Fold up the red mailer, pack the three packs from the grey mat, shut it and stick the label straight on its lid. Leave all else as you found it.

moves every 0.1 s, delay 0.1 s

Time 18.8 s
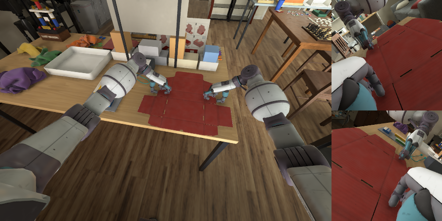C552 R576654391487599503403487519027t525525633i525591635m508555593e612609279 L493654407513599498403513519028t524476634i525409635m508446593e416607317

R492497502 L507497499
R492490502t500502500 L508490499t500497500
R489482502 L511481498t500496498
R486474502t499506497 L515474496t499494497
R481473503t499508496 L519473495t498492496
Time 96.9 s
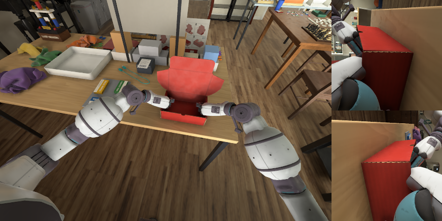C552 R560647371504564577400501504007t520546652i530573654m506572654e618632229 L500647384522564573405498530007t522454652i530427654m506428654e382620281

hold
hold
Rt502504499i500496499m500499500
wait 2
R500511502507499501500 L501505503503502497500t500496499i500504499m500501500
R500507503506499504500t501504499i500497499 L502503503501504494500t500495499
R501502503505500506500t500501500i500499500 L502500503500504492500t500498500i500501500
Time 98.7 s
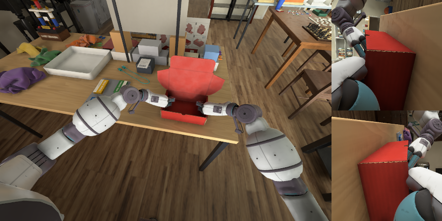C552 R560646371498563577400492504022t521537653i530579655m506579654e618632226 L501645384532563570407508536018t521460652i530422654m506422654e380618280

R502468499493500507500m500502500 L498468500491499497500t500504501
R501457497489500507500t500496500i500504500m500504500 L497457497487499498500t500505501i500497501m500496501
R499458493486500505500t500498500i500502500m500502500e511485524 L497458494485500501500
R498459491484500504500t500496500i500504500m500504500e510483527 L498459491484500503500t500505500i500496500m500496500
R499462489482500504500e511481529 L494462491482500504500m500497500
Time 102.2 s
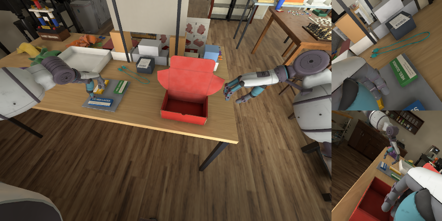C552 R580607351473596506406473520034t521531653i530585655m506585654e637608247 L403632384495600501485500401068t521486653i530398655m506398655e337567262

hold
hold
hold
hold
hold
R500499499 L500500499
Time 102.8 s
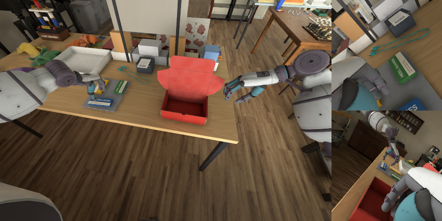C552 R580607351473596506406473520034t521531653i530585655m506585654e637608247 L402633384495600501485500401068t521486653i530398655m506398655e338569262

R500499499
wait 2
L500500500
hold
L500504499
L499513497
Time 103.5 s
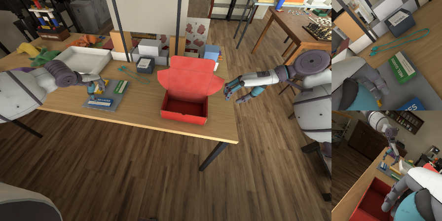C552 R580607351473596506406473520034t521531653i530585655m506585654e637608247 L402633384495600501485500401068t521486653i530398655m506398655e338569262

L499521495
L499524495
L499522496
L499518498
L499515499
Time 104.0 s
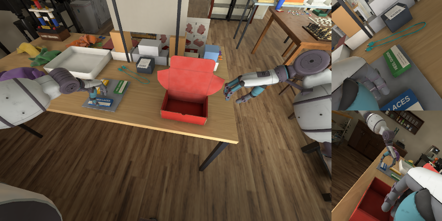C552 R580607351473596506406473520034t521531653i530585655m506585654e637608247 L402642382495600501485500401068t521486653i530398655m506398655e338572260

L500514500
L500511500
L500506500
hold
hold
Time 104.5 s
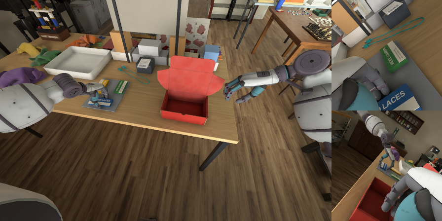C552 R580607351473596506406473520034t521531653i530585655m506585654e637608248 L402647382495600502485501401068t521486653i530398654m506398655e339575260

Lt501495500i500504500m500504500
Lt501491500i500507500m500507500
Lt500489500i500510500m500510500
L500503499t500496500i500511500m500505500
Lt500497500m500505500
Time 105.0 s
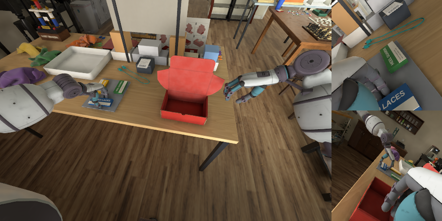C552 R580607351473596506406473520034t521531653i530585655m506585654e637608247 L402647383495600502485502401056t521479653i530400655m506404655e339575259

Li500500499m500501499
Lt501491499i500502500m500503499
Lt501487498i500506499m500504498
Lm500505499
Lt500488498i500509499m500508498
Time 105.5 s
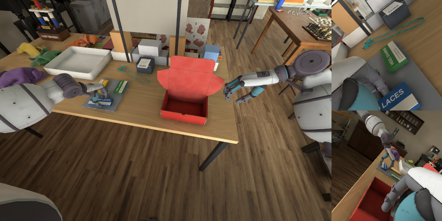C552 R580607351473596506406473520034t521531653i530585655m506585654e637608247 L402647383495600502485501401051t522475653i530403654m505405654e339575260

hold
hold
L499481499i500509499
L500458499
L503439501499501500500
L510441498499504500500
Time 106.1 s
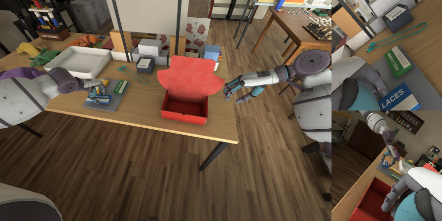C552 R580607351473596506406473520034t521531653i530585655m506585654e637608247 L402637382495600502485501401049t522475653i530405654m505406654e338570260

L523450496499510500500
L537462495499516500500
L545478494499519500500
L547490494500520500500
L548498493500521499500
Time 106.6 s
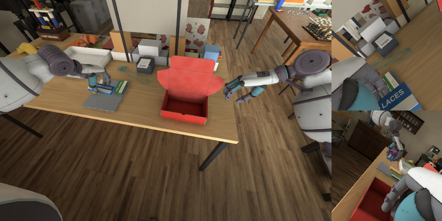C552 R580607351473596506406473520034t521531653i530585655m506585654e637608247 L417618380494600502464500407049t522475653i530405654m505406654e338566264

L548498493500521499500
L548499493499521499500
L547499493499521499500t499488498m501507499
L547500493499520499500
L547500493500520500500
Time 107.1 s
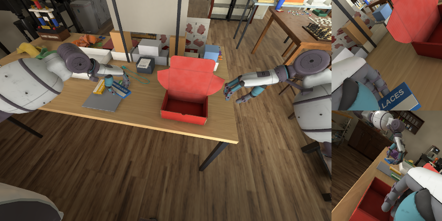C552 R580607351473596505406473520034t521531653i530585655m506585654e637608247 L441617376496600504433500426049t522475653i530405654m506406654e346579274

L548500493500520500500
L547499493500521499500
L547499493499521499500
L547499493499521499500
L548500492500520500500
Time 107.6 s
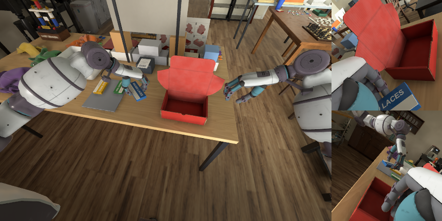C552 R580607351473596505406473520034t521531653i530585655m506585654e637608247 L465617373498600505411500454050t521476653i530405654m506406655e359589287

L547500492500520500500
L547499492500520500500e534510528
L547499493499520499500e536508529
L547499493499520500500
L548500493500521500500
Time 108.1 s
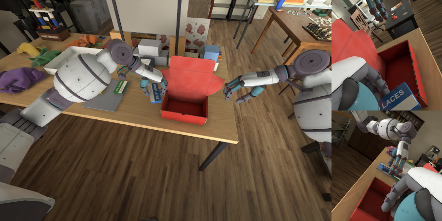C552 R580607351473596506406473520034t521531653i530585655m506585654e637608247 L488617370499600505401500488049t521476653i530405654m506406655e376596301

L550500493500520500500
L552504493500519499500
L553510493500514499500
L551515494500509500500
L548519495500504500500
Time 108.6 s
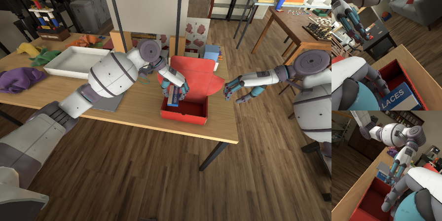C552 R580607351473596505406473520034t521531653i530585655m506585654e637608247 L514619366501600505402500518049t521476653i530405654m506406655e397600314

L542518497
L526513498
L510505499
hold
hold
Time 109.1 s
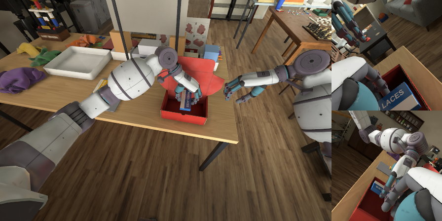C552 R580607351473596506406473520034t521531653i530585655m506585654e636608247 L528625365501600505402500521049t521476653i530405654m506406655e411604317

hold
hold
L501511504500504500500
L501522507500506500500
L500533506500505500500
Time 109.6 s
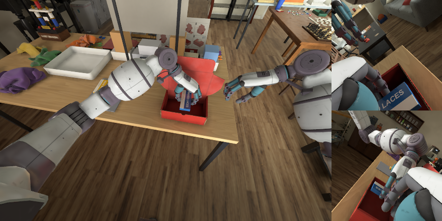C552 R580607351473596506406473520034t521531653i530585655m506585654e637608248 L528628366501600505403500524049t521476653i530405654m506406655e411604317

L500536502500502500500
L500537499
L500535499
L500528500
L500520500t500490499i500505500m500506499
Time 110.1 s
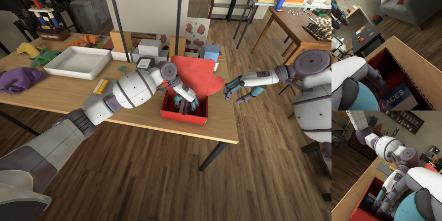C552 R580607351473596506406473520034t521531653i530585655m506585654e637608247 L528645367501600505404500526049t521476653i530405654m506406655e413610314

L500510500t500497500i500502500m500502500
L500504500t500500499i500499500m500499500
Lt500500499
Li500498500m500499500
Lt500500501i500498500m500499500
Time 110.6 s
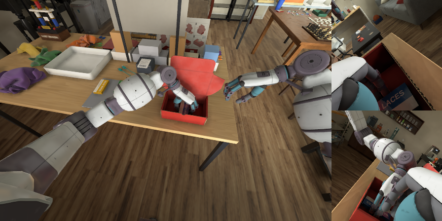C552 R580607351473596506406473520034t521531653i530585655m506585654e637608248 L528648367502600505404501526053t521478652i530405654m506405655e413611312

Lt500502500i500495500m500497500
Lt501507501i500490501m500493500
Lt501509501i500489501
Lt501508500i500488500
Lt500502500i500490500
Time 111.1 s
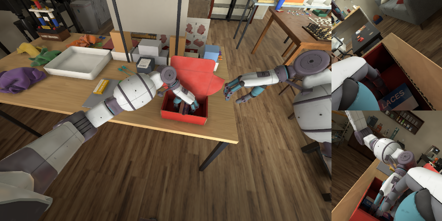C552 R580607351473596506406473520034t521531653i530585655m506585654e637608247 L528648367502600505404501526067t522486654i530399655m506398655e413611312

Li500492500
L500498500t500499500
L500480499i500498500
L499458497i500504500
L498442496e495478516
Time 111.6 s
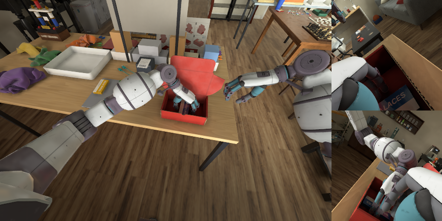C552 R580607351473596505406473520034t521531653i530585655m506585654e637608247 L528644367502600505403500526071t522486653i530391655m506398655e412611312

L494443495i500505500
L479450500t500498500i500501500m500501500
L461460505t500494500i500502500m500502499
L443475509t499500500i500501500m500500499
L434487511t500502500i500502500m500499500
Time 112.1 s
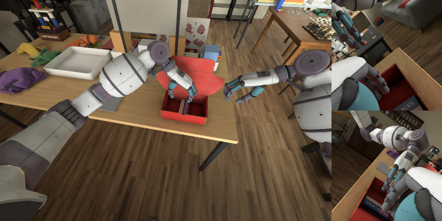C552 R580607351473596506406472520034t521531653i530585655m506585654e636608247 L517619366502600506404500526065t522483653i530397655m506399654e405601317

L429494514t500503500
L430496516
L431497519499499501500
L432499522499498501500t500501500
L433501526499497501500
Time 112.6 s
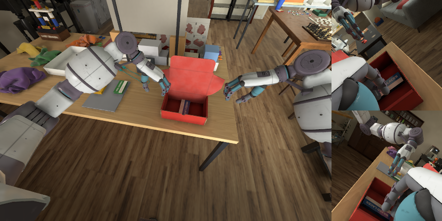C552 R580607351473596506406472520034t521531653i530585655m506585654e637608247 L484616374502600506403500526067t521486653i530398655m506398654e384594309

L434502529i500499500e473483488
L435502531500497500500
L436502531500497501500t500501500m500499500
L436503530500497501500
L436502530500497501500
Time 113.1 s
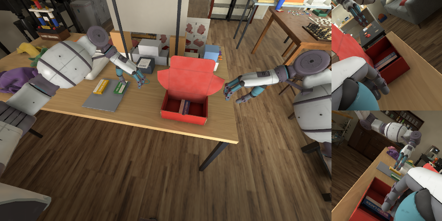C552 R580607351473596506406473520034t521531653i530585655m506585654e637608247 L451617388502600505402501521069t521487653i530397655m506397654e371587303

L436502531500497501500
L437502531500497501500t500501500i500499500m500499500
L437501531500497501500e497485506
L436502531501497501500e499483509
L436501531501497501500
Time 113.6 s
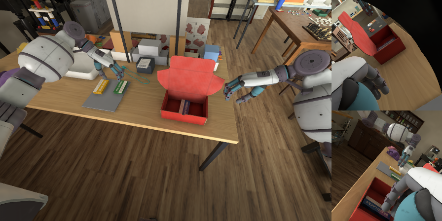C552 R580607351473596506406473520034t521531653i530585655m506585654e637608247 L419617403502600504401501516071t521487653i530397655m506396654e368581303

L437503530501497502500
L443511527500497502500
L451521524t500501500i500499500
L470535516
L486542508501499502500
